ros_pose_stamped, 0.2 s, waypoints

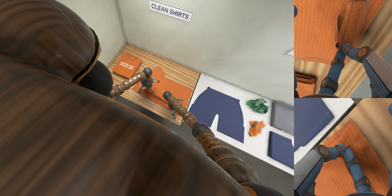R 487 -93 868, 12 -63 -76, -14 75 -65, 0, tips 0 -5 179, 115 0 177, 2 11 181, -120 0 176. L 466 328 942, 0 0 -100, -25 -97 0, 0, tips 0 11 182, 115 0 177, -1 -6 182, -115 0 177. Base. Head 38 70. Camera 79 36 1936, 26 20 -94, 61 -79 0
right_pose: {position: {x: 0.4872, y: -0.0932, z: 0.8679}, orientation: {x: -0.085, y: 0.935, z: -0.342, w: 0.031}}
right_gripper: {position: 0.0000}
right_thumb: {thumb_x: 0.0000, thumb_y: -0.0051, thumb_z: 0.1788}
right_index: {index_x: 0.1154, index_y: 0.0000, index_z: 0.1769}
right_middle: {middle_x: 0.0017, middle_y: 0.0110, middle_z: 0.1811}
right_ring: {ring_x: -0.1204, ring_y: 0.0000, ring_z: 0.1756}
left_pose: {position: {x: 0.4658, y: 0.3279, z: 0.9418}, orientation: {x: 0.992, y: -0.125, z: -0.001, w: 0.001}}
left_gripper: {position: 0.0000}
left_thumb: {thumb_x: 0.0000, thumb_y: 0.0109, thumb_z: 0.1820}
left_index: {index_x: 0.1154, index_y: 0.0000, index_z: 0.1768}
left_middle: {middle_x: -0.0013, middle_y: -0.0062, middle_z: 0.1822}
left_ring: {ring_x: -0.1152, ring_y: 0.0000, ring_z: 0.1770}
base: {forward: 0.0000, left: 0.0000, turn_left: 0.000}
head: {pan: 0.655, tilt: 1.227}

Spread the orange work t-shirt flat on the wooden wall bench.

right_pose: {position: {x: 0.4820, y: -0.0953, z: 0.8707}, orientation: {x: -0.085, y: 0.940, z: -0.328, w: 0.031}}
right_thumb: {thumb_x: 0.0000, thumb_y: 0.0203, thumb_z: 0.1610}
right_index: {index_x: 0.1154, index_y: 0.0000, index_z: 0.1766}
right_middle: {middle_x: -0.0003, middle_y: -0.0289, middle_z: 0.1511}
right_ring: {ring_x: -0.1203, ring_y: 0.0000, ring_z: 0.1757}
left_pose: {position: {x: 0.4578, y: 0.3269, z: 0.9507}, orientation: {x: 0.993, y: -0.121, z: -0.001, w: 0.001}}
left_thumb: {thumb_x: 0.0000, thumb_y: -0.0202, thumb_z: 0.1609}
left_index: {index_x: 0.1160, index_y: 0.0000, index_z: 0.1764}
left_middle: {middle_x: 0.0002, middle_y: 0.0365, middle_z: 0.1517}
left_ring: {ring_x: -0.1150, ring_y: 0.0000, ring_z: 0.1775}
base: {forward: -0.0002, left: -0.0001, turn_left: 0.000}
